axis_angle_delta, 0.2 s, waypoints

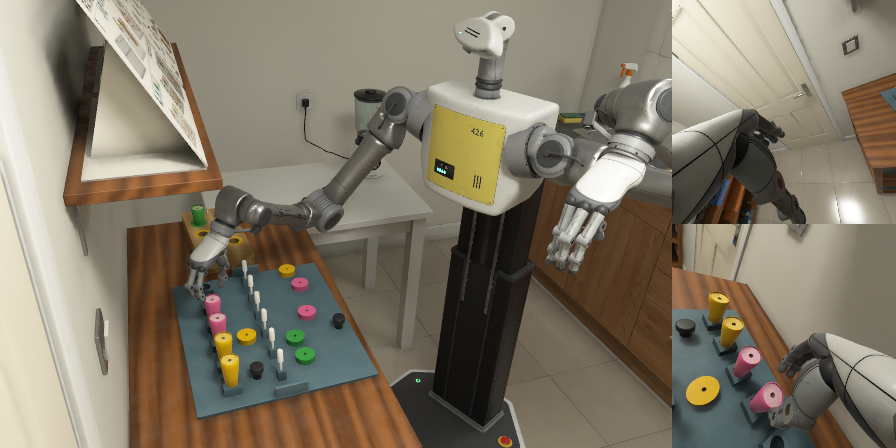R 700 -320 995, 0 0 -100, 99 12 0, 53, tips 13 16 134, 26 85 135, 7 86 135, -11 43 71. L 509 484 1426, 0 0 -100, -100 0 0, 104, tips 9 10 133, 25 -112 135, 7 -113 135, -11 -113 131. Base. Camera 1328 794 1901, -60 -63 -49, -73 68 2

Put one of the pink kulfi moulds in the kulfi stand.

right position: 0.0 -0.1 -1.7; rotation: -0.40 0.27 -0.88 0.2; gripper: 5.4; thumb: 0.0 0.0 0.0; index: 0.0 0.0 0.0; middle: 0.0 0.1 -0.1; ring: 0.0 0.0 -0.1
left position: 0.1 0.0 0.0
base: 0.0 0.0 0.0
